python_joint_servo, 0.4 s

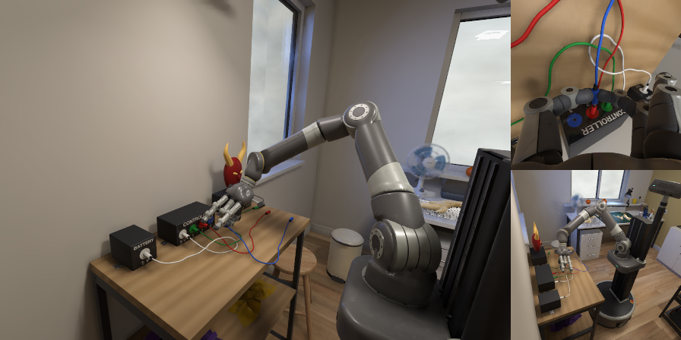R joints 63 42 56 104 -13 54 -124, 618 -46 904, 20 54 -82, -10 84 53, 5, tips 0 -16 157, 30 108 170, 0 12 159, -30 97 176. Torso joints 658. Base. Camera 129 614 1342, 47 -85 -25, -87 -50 5
arm.servo_j([1.101, 0.734, 0.983, 1.808, -0.226, 0.945, -2.158])
arm.gripper.move(0.005)
arm.move_thumb(0.000, -0.016, 0.157)
arm.move_index(0.030, 0.108, 0.170)
arm.move_middle(0.000, 0.012, 0.159)
arm.move_ring(-0.030, 0.097, 0.176)
torso.move(0.658)
base.move(0.000, 0.000, 0.000)

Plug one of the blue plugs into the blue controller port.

arm.servo_j([1.049, 0.912, 0.920, 1.582, -0.255, 1.200, -2.194])
arm.gripper.move(0.000)
arm.move_thumb(0.000, 0.002, 0.145)
arm.move_middle(0.000, -0.017, 0.139)
arm.move_ring(-0.030, 0.096, 0.176)
